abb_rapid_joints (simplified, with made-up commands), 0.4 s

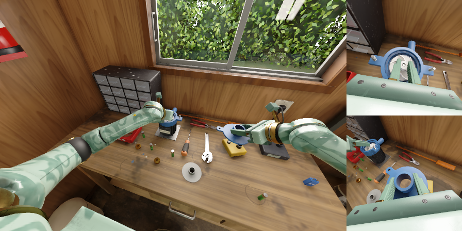R joints 59 52 -59 112 79 -56 -157, 535 -147 200, 54 56 -63, 72 -69 0, 46. L joints 46 36 -48 105 43 -85 -105, 597 204 144, 75 -2 -66, -1 -100 1, 18. Torso joints 390. Base. Head 17 41. Camera 129 24 575, 72 22 -66, 29 -96 0
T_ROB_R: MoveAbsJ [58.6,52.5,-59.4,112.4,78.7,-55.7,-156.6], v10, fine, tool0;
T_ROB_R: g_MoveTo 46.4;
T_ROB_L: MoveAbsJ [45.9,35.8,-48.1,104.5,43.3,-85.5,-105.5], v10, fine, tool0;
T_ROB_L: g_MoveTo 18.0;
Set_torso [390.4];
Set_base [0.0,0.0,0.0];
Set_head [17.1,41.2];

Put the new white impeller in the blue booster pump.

T_ROB_R: MoveAbsJ [58.6,52.6,-59.4,112.7,78.6,-55.6,-156.4], v10, fine, tool0;
T_ROB_R: g_MoveTo 30.0;
T_ROB_L: MoveAbsJ [45.6,35.4,-47.0,104.7,44.4,-86.7,-106.1], v20, fine, tool0;
T_ROB_L: g_MoveTo 9.1;
Set_torso [391.2];
Set_base [0.0,0.1,0.0];
